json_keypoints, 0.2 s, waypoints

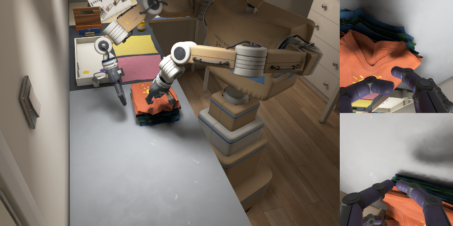R 556 -120 860, -6 49 -87, -42 -80 -42, 3, tips 0 -13 144, 0 7 145. L 473 -39 883, 5 -46 -88, 99 12 0, 0, tips 0 0 146, 0 -11 108. Base. Camera 946 727 1584, -45 -61 -65, -82 57 4
{"right": {"points": [563.3, -178.7, 964.4, 560.5, -110.5, 865.0, 550.8, -128.8, 855.3], "thumb": [0.0, -12.6, 143.7], "index": [0.0, 6.9, 145.3]}, "left": {"points": [466.7, 16.5, 988.8, 483.1, -38.0, 882.7, 463.2, -40.4, 882.8], "thumb": [0.0, -0.4, 146.3], "index": [0.0, -11.3, 108.3]}, "base": [0.0, 0.0, 0.000]}

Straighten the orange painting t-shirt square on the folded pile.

{"right": {"points": [563.2, -177.4, 953.7, 560.0, -110.3, 853.8, 551.7, -126.3, 845.3], "thumb": [0.0, 6.3, 134.7], "index": [0.0, -19.1, 129.3]}, "left": {"points": [466.4, 7.3, 986.5, 485.7, -46.3, 880.4, 465.5, -49.4, 880.3], "thumb": [0.0, -0.3, 147.1], "index": [0.0, -11.2, 108.4]}}
